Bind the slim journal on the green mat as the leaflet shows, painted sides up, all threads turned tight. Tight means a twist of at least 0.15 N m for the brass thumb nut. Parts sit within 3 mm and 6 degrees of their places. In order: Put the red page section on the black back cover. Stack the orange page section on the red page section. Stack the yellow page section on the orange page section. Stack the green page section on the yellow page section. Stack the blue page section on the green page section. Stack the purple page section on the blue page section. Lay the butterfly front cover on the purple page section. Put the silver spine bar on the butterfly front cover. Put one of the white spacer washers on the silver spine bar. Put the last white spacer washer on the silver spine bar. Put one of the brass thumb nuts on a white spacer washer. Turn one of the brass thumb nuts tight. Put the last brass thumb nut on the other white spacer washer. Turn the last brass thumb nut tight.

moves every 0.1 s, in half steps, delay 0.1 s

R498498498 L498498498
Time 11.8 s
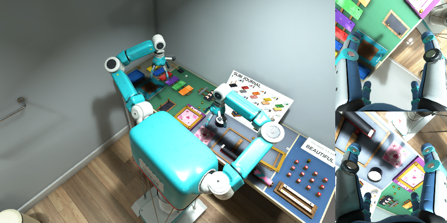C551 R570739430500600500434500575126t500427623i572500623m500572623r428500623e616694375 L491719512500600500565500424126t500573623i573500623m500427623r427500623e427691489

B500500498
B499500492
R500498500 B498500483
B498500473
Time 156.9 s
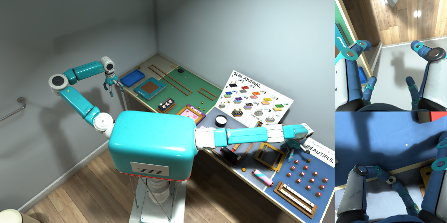C551 R696801414500600500405500531013t500486611i593500611m500513610r408500612e634718391 L414747501500600500485500401093t500553623i553500624m500447623r446500623e359691452

R500498498i495500504r505500504
R498484498t500503498i495500504m500495498r503500503
R498464498500498500500i495500504r502500501
R500434498t500504498i496500503m500494497
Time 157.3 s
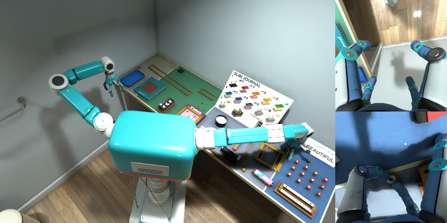C551 R696797413500600500405500530012t500487611i589500615m500512611r413500616e633715390 L414747501500600500485500401093t500553623i553500624m500447623r446500623e359691452

R498410498500496500500m500493496
R483400492500494500500t500505497m500492495r499500499
R464408485500492500500i498500501r499500499
R435438476500492500500
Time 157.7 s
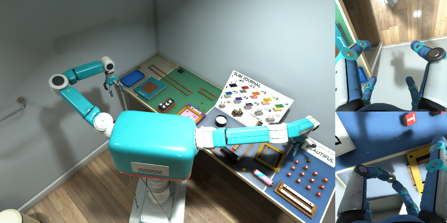C551 R692778412500600500403500526012t500487611i586500617m500512611r417500618e630703381 L414747501500600500485500401093t500553623i553500624m500447623r446500623e359691452

R411472472500492500500t500506496i497500502r498500499
R398492481500492500500i496500502
R391498498500494500500e457452444
R391500514500494502500
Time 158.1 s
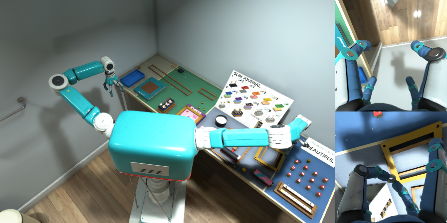C551 R671774409501600500402501521012t500487611i581500619m500512611r416500618e620689367 L414747501500600500485500401093t500553623i553500624m500447623r446500623e359691452

R394500528500492502500i496500502m500491495
R401500541498492502500
R407500555498494502500
R411498562500494500500i497500501m500491494r501500500
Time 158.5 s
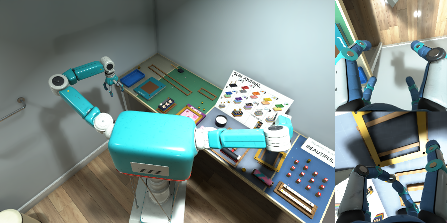C551 R650775417501600500401501516012t500487611i578500621m500512611r415500617e616685364 L414747501500600500485500401093t500553623i553500624m500447623r446500623e359691452

R416498566500494500500
R416498570500494502500
R416500572500494502500r504500502
R416500570500494500500r505500503
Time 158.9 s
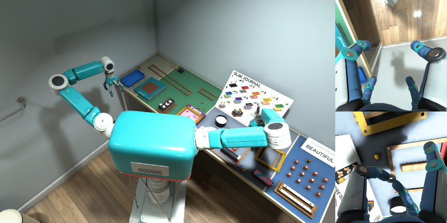C551 R631775433500600499401501511012t500487611i576500622m500512611r417500618e620687369 L414747501500600500485500401093t500553623i553500624m500447623r446500623e359691452

R416498566502494500500
R416498566502494502500r504500502
R416498568500494502500
R414498568500494500500
